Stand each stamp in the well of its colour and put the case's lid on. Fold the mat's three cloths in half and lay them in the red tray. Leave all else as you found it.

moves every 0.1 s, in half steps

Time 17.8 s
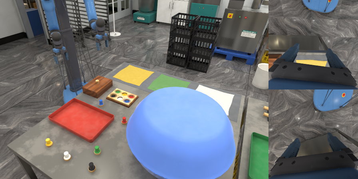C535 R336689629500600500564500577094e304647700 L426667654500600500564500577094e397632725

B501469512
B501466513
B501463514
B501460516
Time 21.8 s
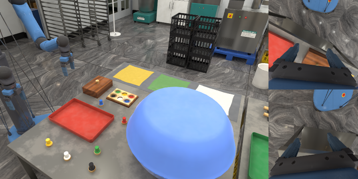C535 R315689479500600500519500598094e252647527 L382667545500600500519500598094e322632593

hold
hold
hold
hold
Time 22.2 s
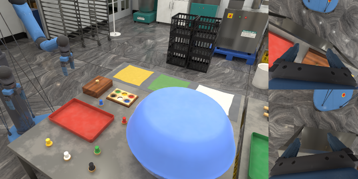C535 R315689479500600500519500598094e252647527 L382667545500600500519500598094e322632593

hold
hold
hold
E507502
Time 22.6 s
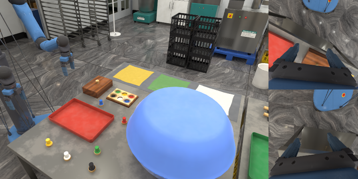C535 R315689479500600500519500598094e252647527 L382667545500600500519500598094e322632593

E529507
E560514
E593522
E619528
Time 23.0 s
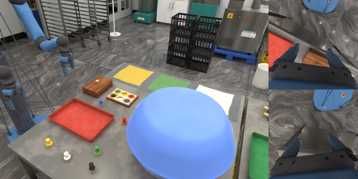C535 R315689479500600500519500598094e252647527 L382667545500600500519500598094e322632593

E635531
E638532
E627530
E604524
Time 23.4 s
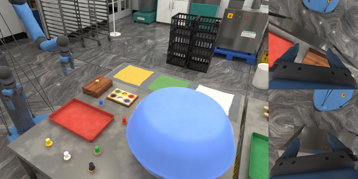C535 R315689479500600500519500598094e252647527 L382667545500600500519500598094e322632593

E570516
hold
hold
hold
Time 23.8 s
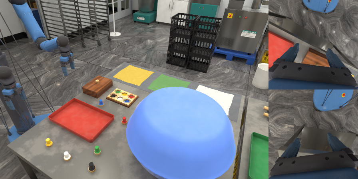C535 R315689479500600500519500598094e252647527 L382667545500600500519500598094e322632593

hold
hold
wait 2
L495502518
L492506533
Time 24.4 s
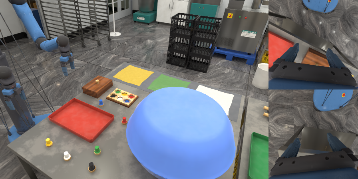C535 R315689479500600500519500598094e252647527 L381667547500600500519500598094e322633594

L494506525
L497502508
hold
hold
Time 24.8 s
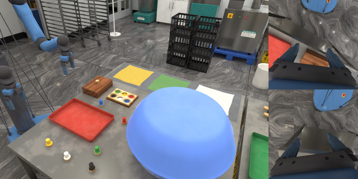C535 R315688479500600500519500598094e252647527 L380668550500600500519500598094e320634596

hold
hold
hold
B502500501
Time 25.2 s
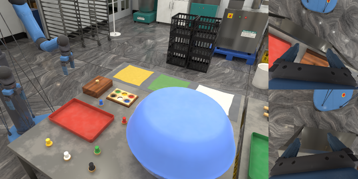C535 R315689479500600500519500598094e252647527 L380668550500600500519500598094e320634596

B507499503
B512497504
B516496506
L505504497500500500500 B520496508
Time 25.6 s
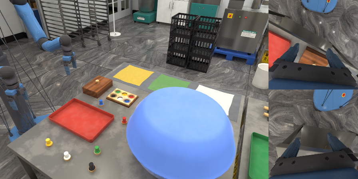C535 R321688478501600500517500598094e257647525 L386667549500600500517500598094e324634595

B524495509
B528495510
B531494512
B533494513
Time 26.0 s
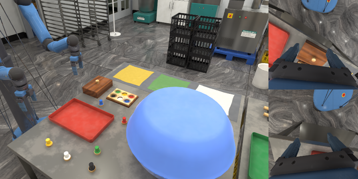C535 R337688475501600500514500599094e270647520 L399668549500600500514500599094e335634593

B534493514
B536493514
B537493514
B538493514
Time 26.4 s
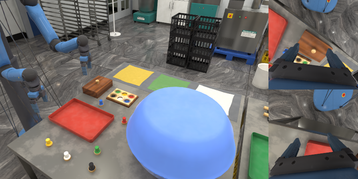C535 R354689473501600500510500599094e288647515 L414668549500600500510500599094e350634590

B537493515
B536493514
B534493513
L498498501 B532493512
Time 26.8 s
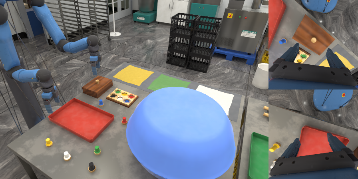C535 R376689472500600500505500600094e306647511 L432668551500600500505500600094e364634589

B529494512
B526495511
B523496509
B519496507
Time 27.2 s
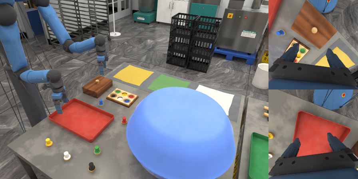C535 R389689471500600500503500600094e319647508 L442668552500600500503500600094e375634588

B515497505
B510498504
B505499502
hold
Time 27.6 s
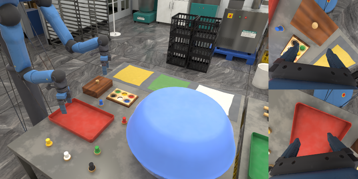C535 R395689471500600500501500600094e325647507 L447668552500600500501500600094e379634587

hold
hold
hold
hold
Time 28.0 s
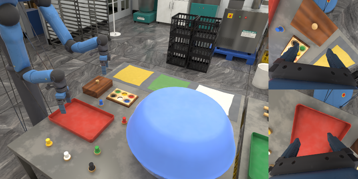C535 R394688471501600500501500600094e325647507 L446667552500600500501500600094e379634587

hold
hold
hold
hold
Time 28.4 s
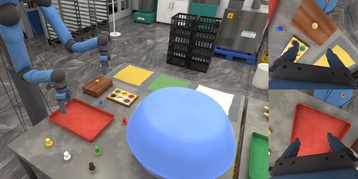C535 R394689471500600500501500600094e325647507 L447668552500600500501500600094e379634587

R508498508499500498500 L495502518501500496500
R523498514500500494494 L490508538499500490500
R533496522500500492500 L485512558500500485500
R541494526499500490490 L481514574501500481500
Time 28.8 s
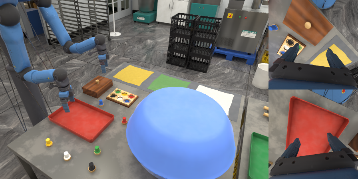C535 R399688474504600500501500600094e325648506 L445669560507600500501500600094e373639592

R548494530501500489500 L478516583500500477500
R553494533501500487485 L474514593500500477500
R553494535500500485500 L468508594501498483500
R553496535500500485495 L464504593501494489500
